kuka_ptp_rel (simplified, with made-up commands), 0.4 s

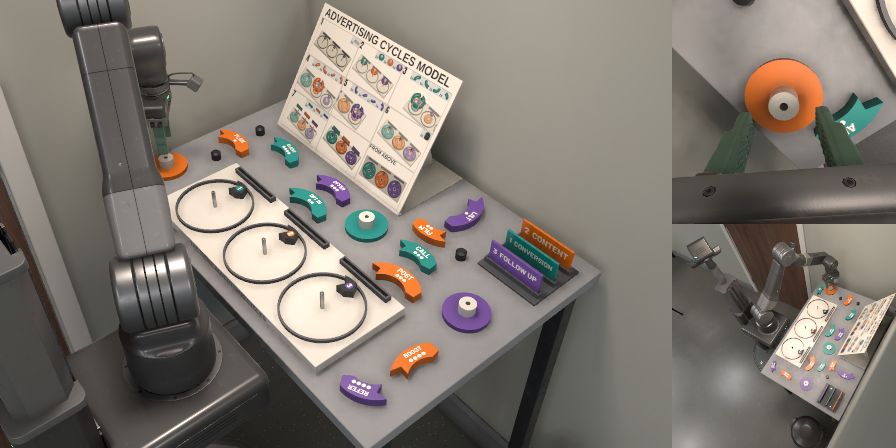R joints -68 44 79 0 57 103, 325 476 78, 0 0 -100, -57 -82 0, 52. Torso joints 468. Base. Camera -210 -767 1040, 46 57 -68, 77 -63 0

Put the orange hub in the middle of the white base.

PTP_REL {A1 -0.28, A2 0.70, A3 0.12, A4 -0.06, A5 -0.80, A6 -0.72}
GRIP(52.3)
